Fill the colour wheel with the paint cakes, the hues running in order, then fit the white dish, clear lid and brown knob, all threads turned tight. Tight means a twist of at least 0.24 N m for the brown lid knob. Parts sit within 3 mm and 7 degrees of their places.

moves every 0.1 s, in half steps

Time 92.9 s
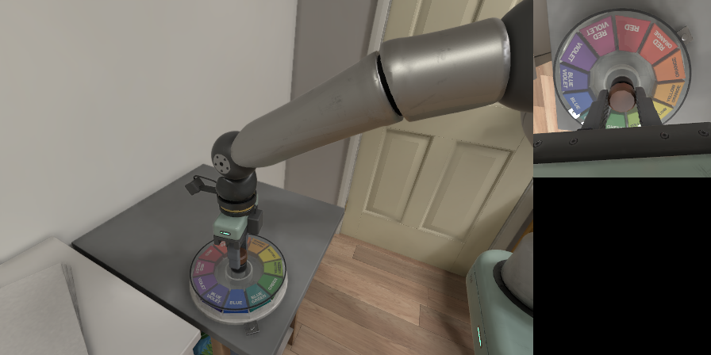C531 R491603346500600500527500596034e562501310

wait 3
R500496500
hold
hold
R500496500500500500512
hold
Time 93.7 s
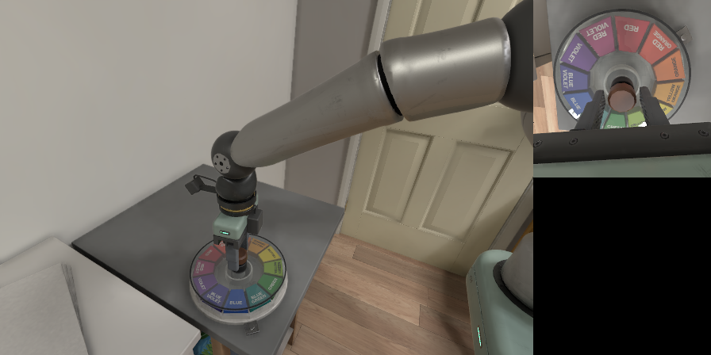C531 R491603346499600500527500596046e562501310

hold
hold
R502500499500484500500
R503500501500458500500
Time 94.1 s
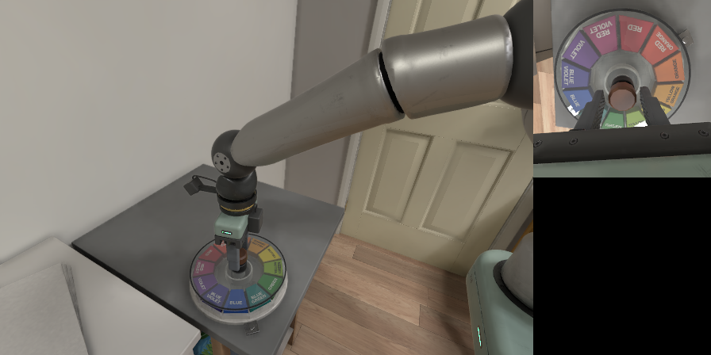C531 R491603346499600500517500598046e563501311

R501500502500432500500
R500500500499408498500
R500500500500396500500
R498500501500394500500
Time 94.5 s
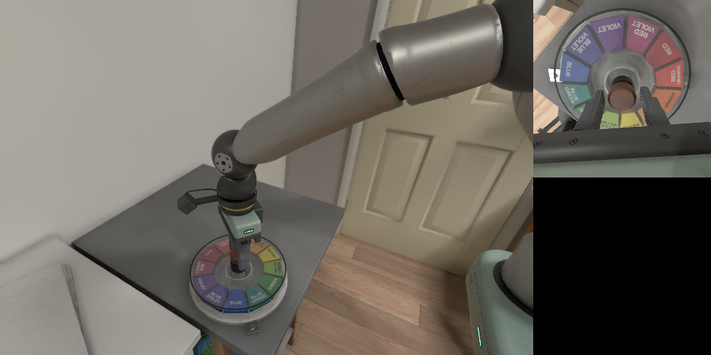C531 R491603346500600500449500586046e564498317

R500500500500392500500
R500500500500392500500
R500500500500392500500
R498500501500392500500
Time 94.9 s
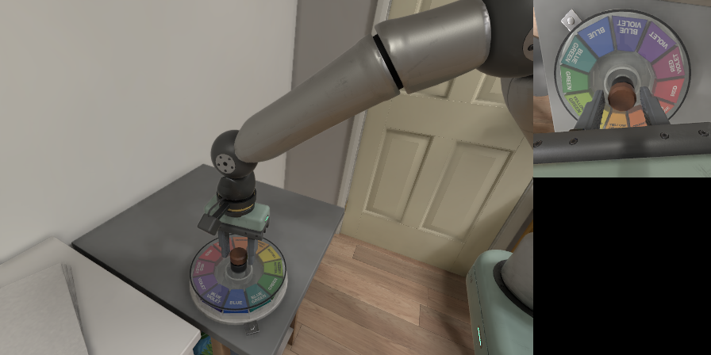C531 R491603346500600500402500520046e565496324

R500500500499392498500
R500500500499392498500
R500500500500394500500
R500500500500392500500
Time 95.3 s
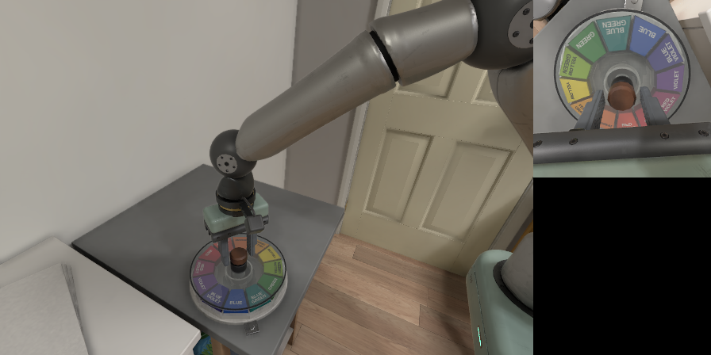C531 R491603346500600500413500450046e566495332

R502500499500392500500
R500500500500392500500
R500500500500392500500
R500500500500394500500
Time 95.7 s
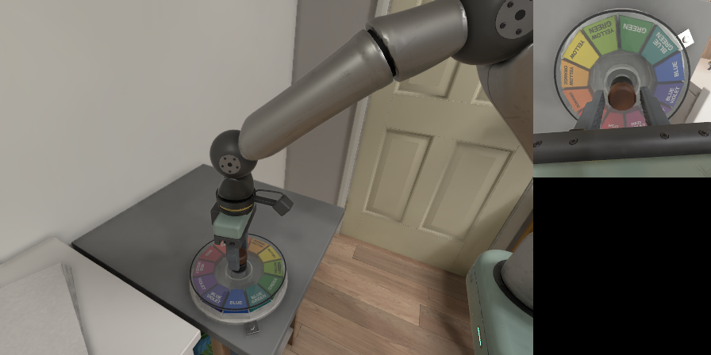C531 R491603346500600500489500401046e567495339

R500500500500394500500
R500500500500392500500
R500500500500392500500
R502500499500392500500
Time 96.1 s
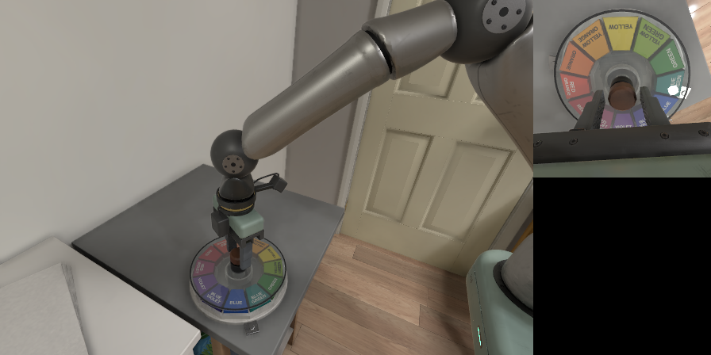C531 R491603346500600500557500418046e568496346

R502500499500392500500
R500500500500394500500
R498500501500392500500
R500500500500392500500
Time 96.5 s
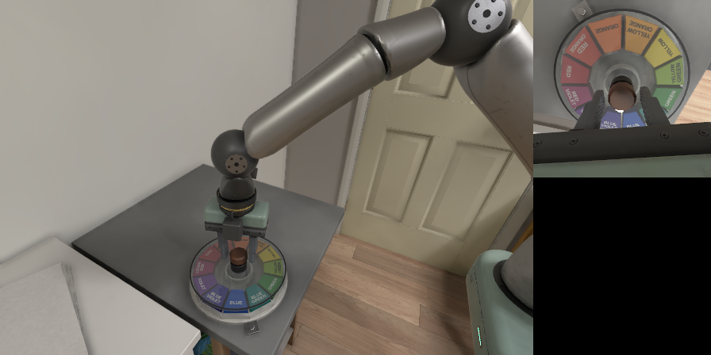C531 R491603346500600500599500487046e569498354

R500500500500392500500
R501500502500392500500
R501500502500392500500
R500502500500394500500
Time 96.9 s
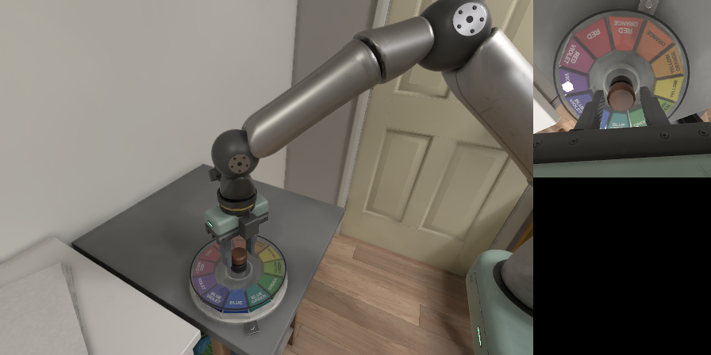C531 R491603346500600500570500572046e569500361

R500500500500404500500
R500500500500422500500
R500500500500450500500
R500502500500480500500
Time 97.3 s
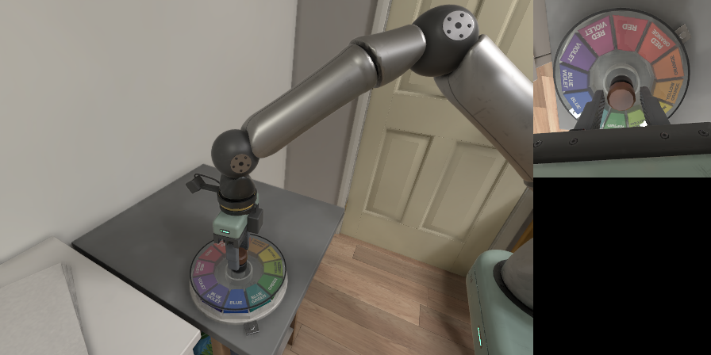C531 R491603346500600500528500596046e570503367

hold
hold
hold
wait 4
R500502500500500500483
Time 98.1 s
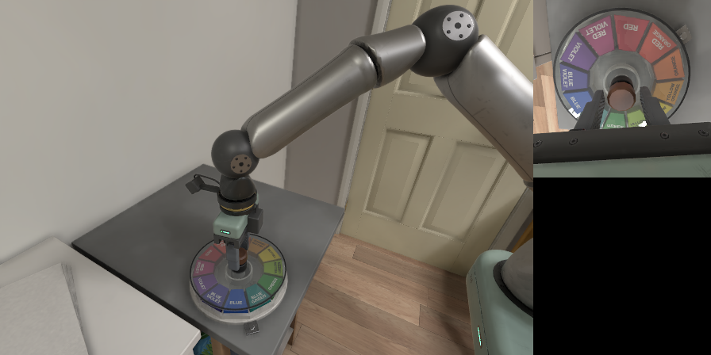C531 R491603346500600500527500596046e570503367

hold
R500500500
hold
R500500500500514500493
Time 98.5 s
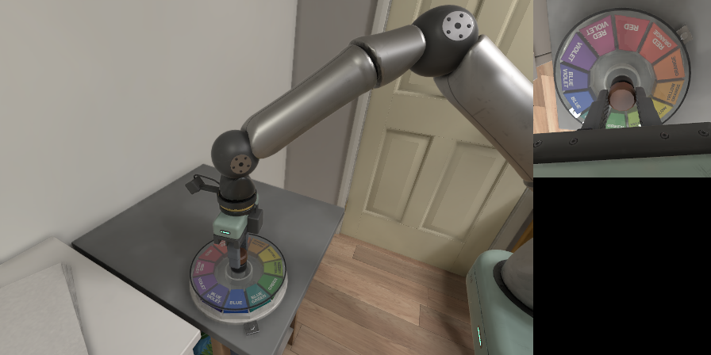C531 R491603346500600500528500596034e569503367

R500500500500540500500
R500500500500568500504
R500500500500592500500
R500500500500604500500
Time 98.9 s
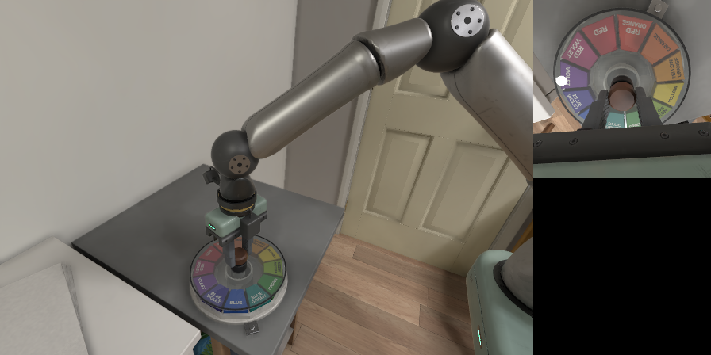C531 R491603346500600500576500565034e569501362

R500500500500608500500
R500500500500608500500
R500500500500608500500
R500500500500608500500
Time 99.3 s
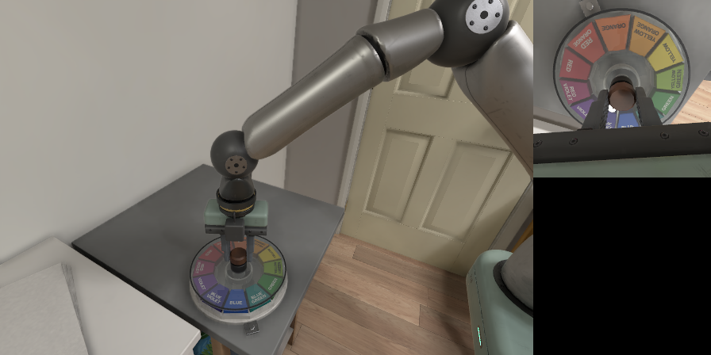C531 R491603346500600500599500488034e568498354

R500500500500608500500
R500500500500608500500
R500500500500608500500
R500500500500608500500
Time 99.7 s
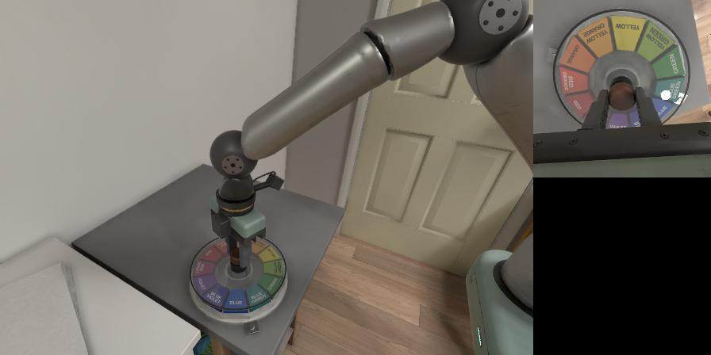C531 R491603346500600500558500418034e567496347

R500500500500606500500
R500500500500606500500
R500500500500608500500
R500500500500608500500
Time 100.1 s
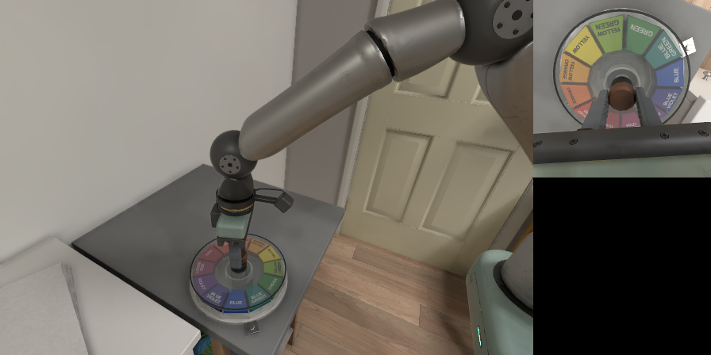C531 R491603346500600500490500401034e567495340

R500500500500608500500
R500500500500608500500
R502500499500608500500
R500500500500608500500
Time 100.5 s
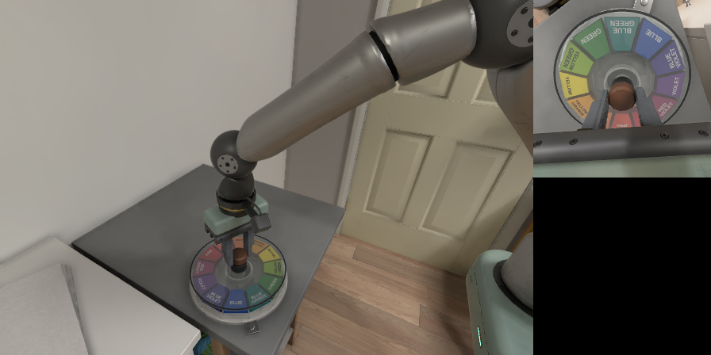C531 R491603346500600500419500441034e566495332

R500500500500608500500
R500500500500608500500
R500500500500608500500
R500500500500606500500
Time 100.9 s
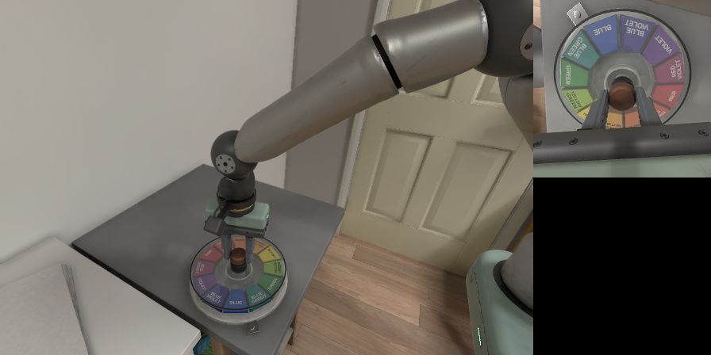C531 R491603346500600500402500520034e565496325

R500500500500606500500
R500500500500608500500
R500500500500608500500
R500498500500608500500
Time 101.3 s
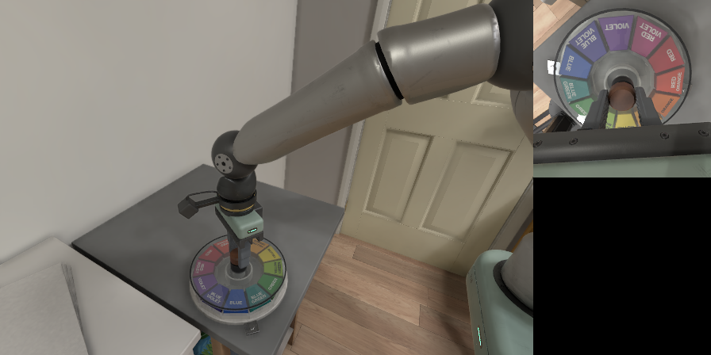C531 R491603346500600500448500585034e564498318

R500498500500608500500
R500498500500596500500
R500498500500578500500
R500498500500550500500
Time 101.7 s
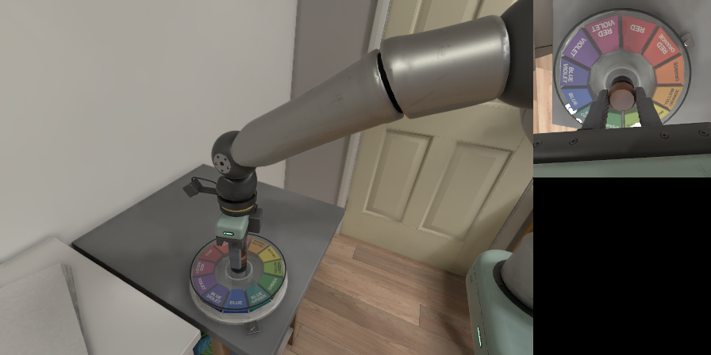C531 R491603346500600500517500598034e563501311

R500498500500522500500
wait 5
R500496500
hold
hold
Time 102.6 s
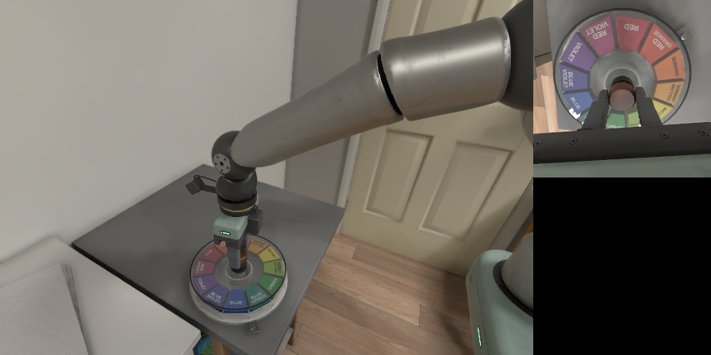C531 R491603346500600500527500596034e562501310

R500496500500500500512
hold
hold
R500502500
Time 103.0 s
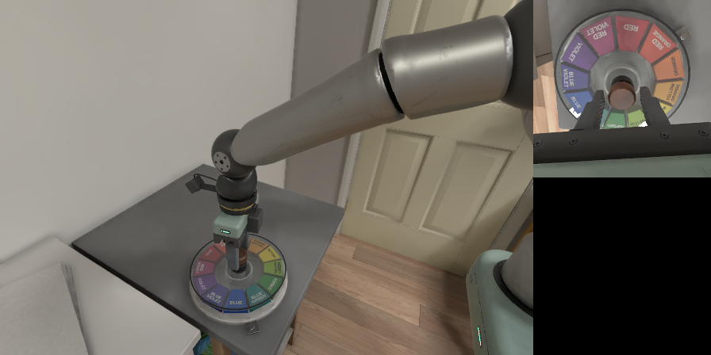C531 R491603346499600500527500596046e563501310

R500502500500484500500
R500502500500458500500
R501500502500432500500
R501500502500408500500
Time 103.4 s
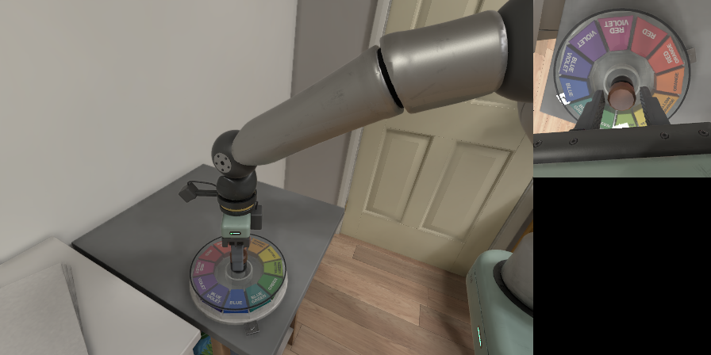C531 R491603346499600500497500600046e563500313

R500498500500396500500
R500500500500392500500
R500500500500392500500
R500500500500392500500
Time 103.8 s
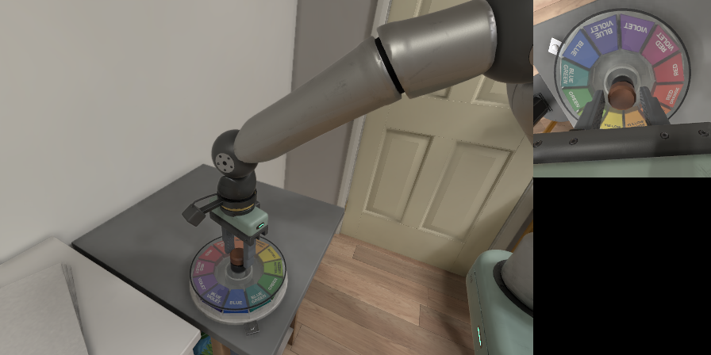C531 R491603346500600500425500566046e564497321

R500500500500392500500
R500500500500392500500
R500498500499392498500
R500500500499392498500
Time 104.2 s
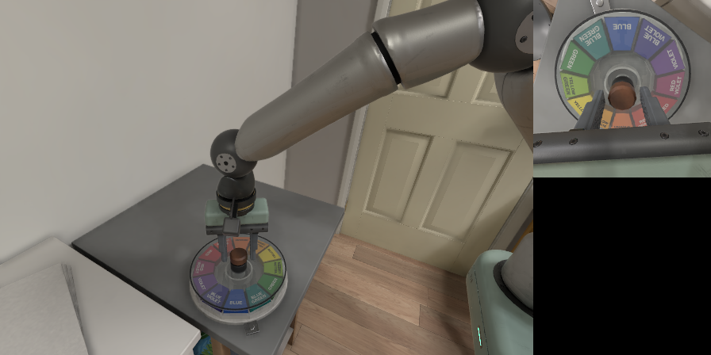C531 R491603346500600500401500489046e565496328

R500500500500394500500
R500500500500394500500
R500500500500392500500
R500502500500392500500
